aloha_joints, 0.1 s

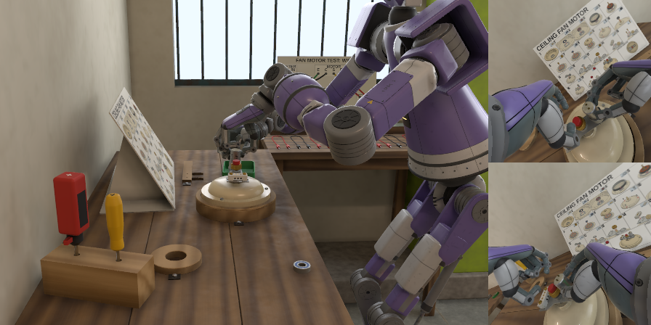R joints 44 39 -45 109 -142 22 -99, 502 -2 135, 9 92 -37, 99 -10 0, 17, tips 15 28 124, 24 61 125, 6 60 125, -10 43 55. L joints 76 31 -63 117 27 -93 66, 502 57 149, 3 0 -100, -100 1 -3, 18, tips 16 -24 106, 17 -70 108, 7 -44 75, -10 -41 66. Torso joints 457. Base. Camera 575 1310 509, -7 -95 -29, -100 7 1
[1.324, 0.549, -1.102, 2.035, 0.464, -1.627, 1.146, 0.19, 0.016, -0.024, 0.106, 0.017, -0.070, 0.108, 0.007, -0.044, 0.075, -0.010, -0.041, 0.066, 0.770, 0.683, -0.790, 1.900, -2.471, 0.385, -1.736, 0.18, 0.015, 0.028, 0.124, 0.024, 0.061, 0.125, 0.006, 0.060, 0.125, -0.010, 0.043, 0.055, 0.457, 0.000, 0.000, 0.000]

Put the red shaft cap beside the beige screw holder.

[1.296, 0.549, -1.118, 2.012, 0.432, -1.589, 1.148, 0.19, 0.017, -0.024, 0.106, 0.017, -0.070, 0.107, 0.007, -0.044, 0.075, -0.010, -0.041, 0.067, 0.770, 0.681, -0.790, 1.900, -2.473, 0.386, -1.737, 0.02, 0.016, 0.036, 0.122, 0.023, 0.054, 0.123, 0.006, 0.058, 0.124, -0.010, 0.043, 0.056, 0.457, 0.000, 0.000, 0.000]
